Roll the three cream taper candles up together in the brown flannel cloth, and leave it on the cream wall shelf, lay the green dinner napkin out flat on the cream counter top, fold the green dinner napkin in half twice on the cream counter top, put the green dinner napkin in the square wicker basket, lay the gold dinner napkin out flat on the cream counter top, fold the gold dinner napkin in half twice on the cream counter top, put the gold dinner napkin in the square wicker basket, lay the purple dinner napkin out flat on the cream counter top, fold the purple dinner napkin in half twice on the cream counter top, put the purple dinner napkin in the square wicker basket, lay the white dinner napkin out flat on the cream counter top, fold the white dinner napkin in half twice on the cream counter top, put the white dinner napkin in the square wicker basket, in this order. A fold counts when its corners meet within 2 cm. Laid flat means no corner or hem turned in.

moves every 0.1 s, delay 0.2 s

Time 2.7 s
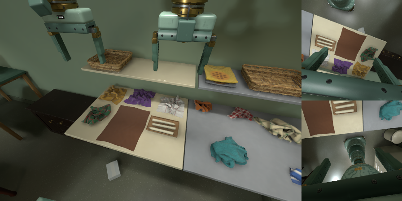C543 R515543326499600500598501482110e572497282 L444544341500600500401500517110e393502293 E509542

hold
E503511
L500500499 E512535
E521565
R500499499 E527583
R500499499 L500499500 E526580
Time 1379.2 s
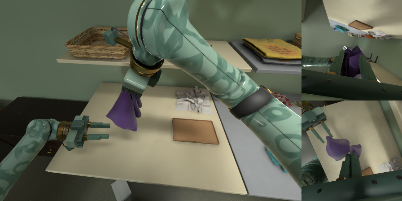C546 R483564322469588536530473592002e558558300 L456609311597524508490506599037e384602237 E506546

hold
hold
hold
R500500499500504499500 L501500500500497500500
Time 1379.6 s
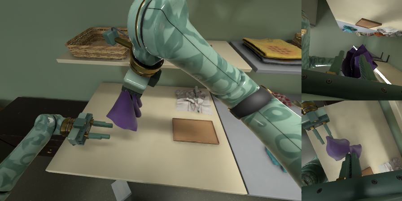C546 R483564322469588536530474592002e558558300 L457608310598521498503500600037e384602242 E506546

R500500500500508499500 L502500500500494500497
R500499500501511500500 L502499499500492500500
R501499500501513500500 L504499499500491500500
R501499500500514500500 L505499498500490500500
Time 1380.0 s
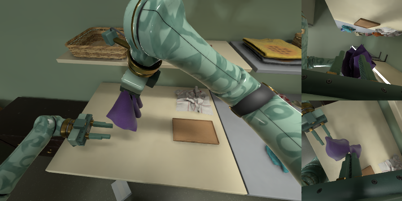C546 R483565322472589537536473590002e558555301 L458608310598521502498500600034e385603240 E506546

R500500500500516500500 L506499498500489500500
R500500499500517500500e494481501 L506499497500488500500
R500499499500517500500 L507499496500487500500
R500499500500517500500 L507499497500487500500
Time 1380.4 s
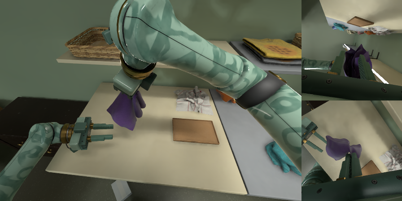C546 R483565322481588543554473580002e558547302 L460608309596521516484500599034e388605231 E506546

R500500500500518500500 L507499497500487500497
R500499499500517500500 L506499497500488500500
R500499498500516500500 L505499497500489500500e521506478
R500499499500515500500 L504499498500489500500
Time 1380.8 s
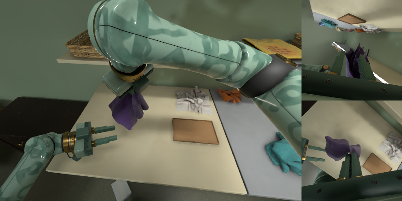C546 R483565322493588546573473563002e555538302 L463608308592521534465500594031e395608220 E506546

R501499500500514500500e490485497 L503499498500490500500
R501499499500512500500 L503499499500492500500
R500500499500510500500 L502499499500493500500
R500500499500506500500
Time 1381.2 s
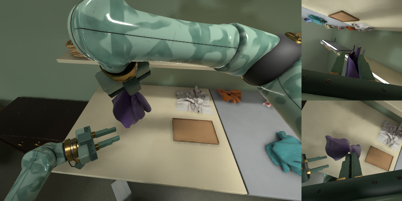C546 R483565322504588547586473544002e551530301 L464607307585521549450500587031e403609211 E506546

hold
R500500500
hold
hold
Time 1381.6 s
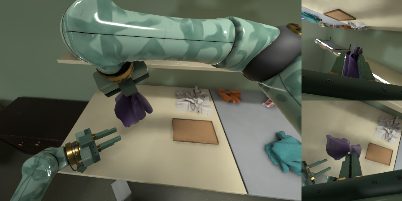C546 R483565322508588546589473536002e549527300 L465608307582521554445500583031e407610208 E506546

hold
hold
L500500500
hold
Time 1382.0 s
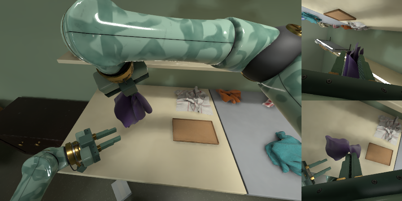C546 R483565322508588546589473536002e549527300 L465608307582521554445500584031e407610208 E506546

hold
L504500502500500500496
L508500504500500500493
L510500507
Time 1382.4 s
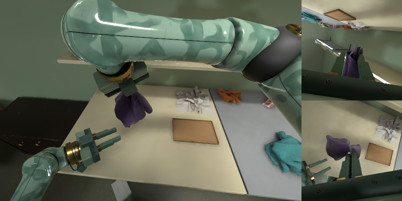C546 R483565322508588546589473536002e549527300 L465608307582521554445500584031e407610208 E506546

L512500508
L513500508
L513501507
L512501507
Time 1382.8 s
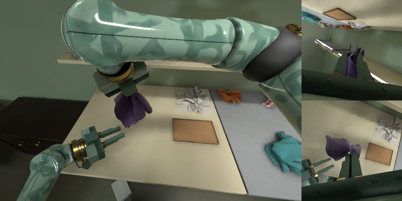C546 R483565322508588546589473536002e549527300 L469608310582521554445500584024e409612212 E506546

L512501508e512509510
L512502508
L510502507
L507501505
